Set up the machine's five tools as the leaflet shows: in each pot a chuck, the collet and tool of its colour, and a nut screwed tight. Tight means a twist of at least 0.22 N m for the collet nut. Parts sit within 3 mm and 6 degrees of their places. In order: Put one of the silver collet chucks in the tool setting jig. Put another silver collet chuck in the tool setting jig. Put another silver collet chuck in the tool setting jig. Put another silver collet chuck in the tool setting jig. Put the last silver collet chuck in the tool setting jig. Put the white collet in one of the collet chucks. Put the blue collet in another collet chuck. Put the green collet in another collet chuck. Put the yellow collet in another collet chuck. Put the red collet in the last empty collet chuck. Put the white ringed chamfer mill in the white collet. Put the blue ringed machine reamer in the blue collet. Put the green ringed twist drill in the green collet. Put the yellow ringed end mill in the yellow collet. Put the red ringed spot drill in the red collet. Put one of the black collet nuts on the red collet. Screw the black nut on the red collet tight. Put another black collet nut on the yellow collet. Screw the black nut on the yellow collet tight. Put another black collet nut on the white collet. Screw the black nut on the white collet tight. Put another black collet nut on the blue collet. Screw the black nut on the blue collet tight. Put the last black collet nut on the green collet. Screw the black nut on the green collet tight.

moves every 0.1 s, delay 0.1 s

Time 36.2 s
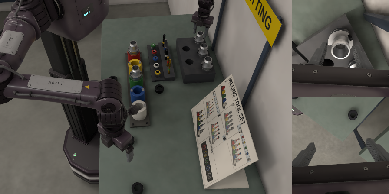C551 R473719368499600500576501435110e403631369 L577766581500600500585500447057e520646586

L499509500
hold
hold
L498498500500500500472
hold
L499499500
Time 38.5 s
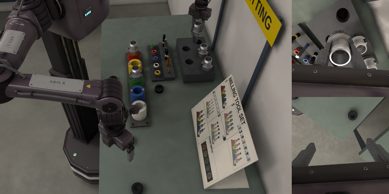C551 R474719368499600500576501435110e402631369 L568742568500600500585500448039e510637598

L467481456
L469482456e507496496
L469483456
L468482457
L467482457
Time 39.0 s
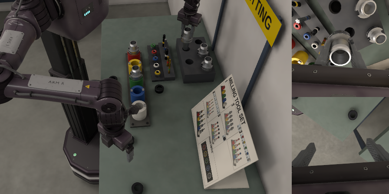C551 R474719368499600500576501435110e403631369 L549734541500600500585500448039e510635598

L467481456
L467482456500499500500e522497478
L468485456e525496472
L468493456e526498467
L468501457
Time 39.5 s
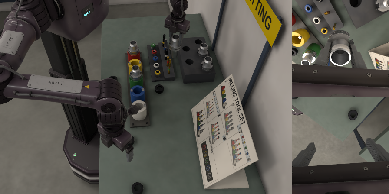C551 R473719368499600500576501435110e403631369 L533728520500600500586500448039e519634589

L468506457
L467507457
L467508457
L467508457e517507445
L468507457e513500440
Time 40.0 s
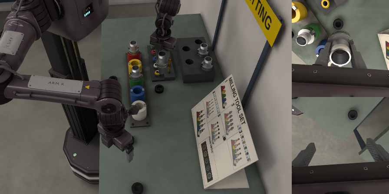C551 R473719368499600500576501435110e403631369 L516734495500600500586500448039e532639565

L468507457e508501440
L468507458e500509440
L468508458e495514444
L469508459e491514448
L470507461e487513451
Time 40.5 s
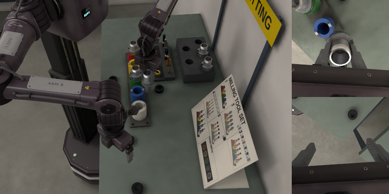C551 R473719367499600500576501435110e402631369 L497742469500600501586500448039e533645526

L475504468e487508460
L482501478e490499471
L492498491e494496484
L498496499e498497495
Le500498499
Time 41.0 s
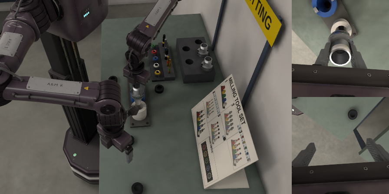C551 R473719367499600500576501435110e403631369 L488744458500600500586500448039e528647513

hold
hold
hold
hold
L500499500500499500500
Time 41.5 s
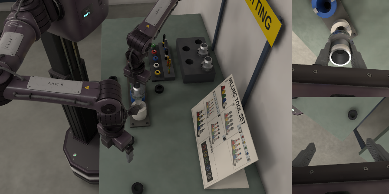C551 R473719368499600500576501435110e402631369 L489744458500600500586500448039e528647513

L501503500
L501504501
L500504501
L499509501
L499516501
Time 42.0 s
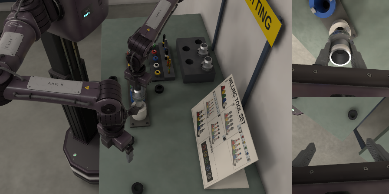C551 R473719368499600500576501435110e403631369 L489749457500600500586500449039e528649512

L499522502
L499524502e494512496
L500518502e495509496
L500510501e497506498
L499505501e498504498
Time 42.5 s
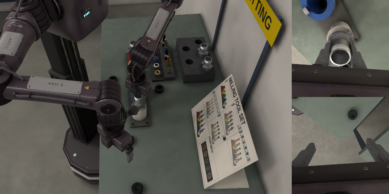C551 R473719368499600500576501435110e403631369 L489762457500600500586500449039e525657511

L499503501e498503498
L499503501e498502498
L499502502e498502498
L500500502e499501499
Le500499499
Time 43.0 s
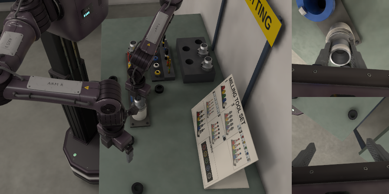C551 R473719368499600500576501435110e403631369 L489766457500600500586500449039e524659511

hold
hold
L499500501499500500518
hold
hold
L499500501500500500500
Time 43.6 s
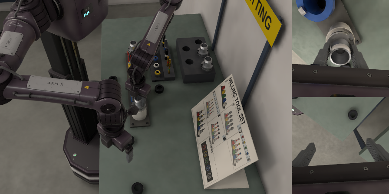C551 R473719368499600500576501435110e403631369 L489766457500600500586500449057e524658511

L500500502
hold
hold
hold
hold
L499485501
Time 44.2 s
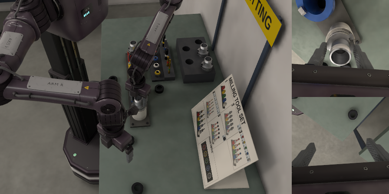C551 R473719368499600500576501435110e403631369 L489766457500600500586500449057e524659511

L501471503
L508467511
L516471520500499500500e515477521
L526482530
L534494538500499500500
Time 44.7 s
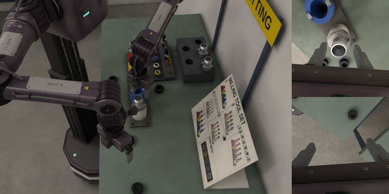C551 R473719368499600500576501435110e403631369 L494752463501600499587499450057e531649521

L536499541500498500500
L536499541
L536499541501499500500e505487544
L535500540500498500500e501487541
L535499540500498500500
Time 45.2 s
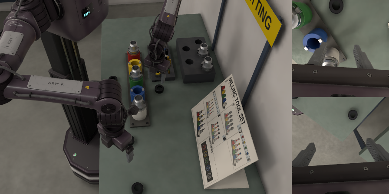C551 R473719368499600500576501435110e403631369 L515752485500600500588500452057e535642547

L536499541
L537499541500499500500
L537500542500498500500
L536499541500498500500e491491529
L536499540500498500500e489496529
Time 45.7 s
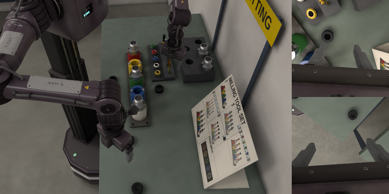C551 R473719368499600500576501435110e403631369 L533752504500600500589500455057e532639566

L536499539e488504526
L535500541500498500500e489501522
L535499541
L536499540500498499500
L536499540
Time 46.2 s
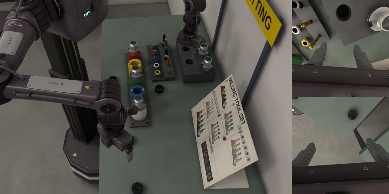C551 R473719368499600500576501435110e403631369 L555751529500600499591500458057e524638581

L535499539500499500500
L535499539500498500500
L534499537e504499494
L527499530501499499500
L519498521
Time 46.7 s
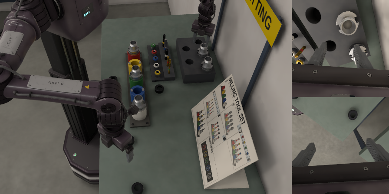C551 R473719368499600500576501435110e403631369 L575751550500600499592500460057e524637582

L508499512
hold
hold
hold
hold
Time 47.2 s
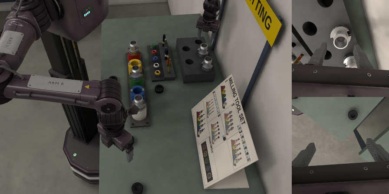C551 R473719368499600500576501435110e403631369 L579751554500600500592500460057e524638582

hold
L499499499
hold
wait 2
L498509500
L499519499
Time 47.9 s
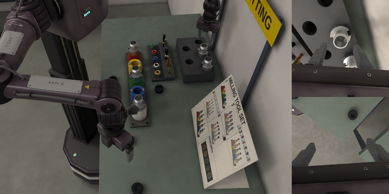C551 R473719368499600500576501435110e403631369 L579752553500600500592500460057e525638581

L499528499
L499531500
L499527500
L499518500499500500500
L498509500
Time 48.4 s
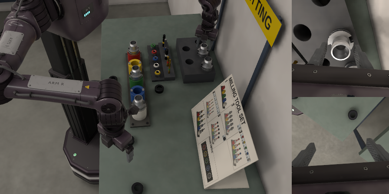C551 R474719368499600500576501435110e403631369 L579767553500600500592500460057e527646574

hold
hold
L499498501500499500471
hold
hold
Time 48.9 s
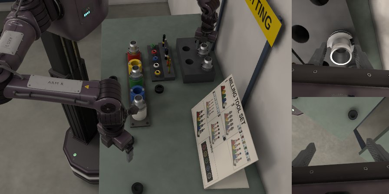C551 R473719368499600500576501435110e403631369 L579768553500600500592500461057e527647574

L499499500
hold
hold
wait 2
L498485500
L498470500
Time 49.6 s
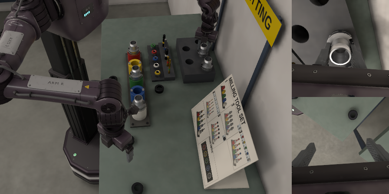C551 R473719368499600500576501435110e402631369 L579768553500600500592500461039e527646575

L500454500
L499444499
L496453497
L493470494
L490484491
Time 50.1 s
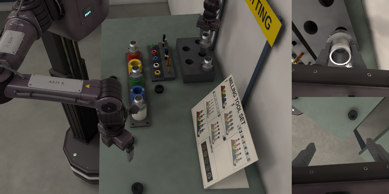C551 R473719368499600500576500435110e402631369 L578747553500600500592500461039e522637584

L486490487
L477490480
L466487474
L459484469
L456484468500500500500
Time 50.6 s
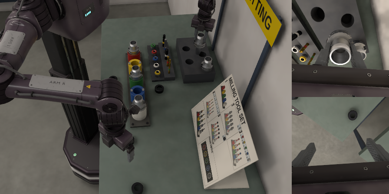C551 R474719368499600500576501435110e402631369 L568744545500600500592500461039e520636588

L456485467
L457486467
L457486466
L457487467500499500500e510498487
L456489467e513497483
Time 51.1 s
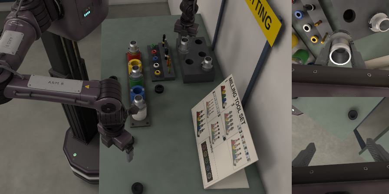C551 R474719368499600500576501435110e403631369 L543737525500600500592500462039e521635587

L456492467e516499478
L455498466e518504470
L456502467e519506465
L456503467499500501500e518505459
L457504467e517505453
